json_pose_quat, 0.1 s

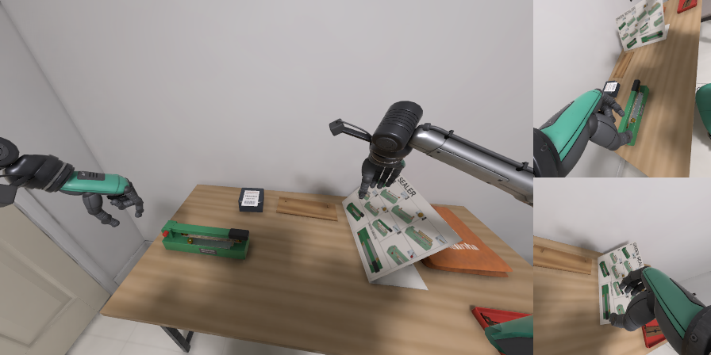R 423 -345 367, 0 0 -100, 66 -75 0, 50, tips 15 14 125, 21 79 125, 4 79 125, -12 80 121, -28 81 109. L 450 264 336, 0 0 -100, -46 89 0, 18, tips 15 -24 124, 15 -70 125, 6 -43 74, -10 -40 66, -21 -39 60. Base. Head -10 33. Camera 95 -16 656, 82 -15 -56, -17 -98 0
{"right": {"position": [0.423, -0.345, 0.367], "rotation": [0.000, 0.936, 0.352, 0.000], "gripper": 0.050, "thumb": [0.015, 0.014, 0.125], "index": [0.021, 0.079, 0.125], "middle": [0.004, 0.079, 0.125], "ring": [-0.012, 0.080, 0.121], "little": [-0.028, 0.081, 0.109]}, "left": {"position": [0.450, 0.264, 0.336], "rotation": [0.001, -0.235, 0.972, -0.001], "gripper": 0.018, "thumb": [0.015, -0.024, 0.124], "index": [0.015, -0.070, 0.125], "middle": [0.006, -0.043, 0.074], "ring": [-0.010, -0.040, 0.066], "little": [-0.021, -0.039, 0.060]}, "base": [0.000, 0.000, 0.000], "head": [-0.174, 0.577]}

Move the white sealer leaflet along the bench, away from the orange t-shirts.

{"right": {"position": [0.424, -0.344, 0.367], "ring": [-0.012, 0.080, 0.122], "little": [-0.028, 0.082, 0.109]}, "left": {"gripper": 0.017, "index": [0.015, -0.069, 0.125], "middle": [0.006, -0.044, 0.074], "little": [-0.021, -0.039, 0.059]}, "base": [-0.012, -0.039, 0.021]}
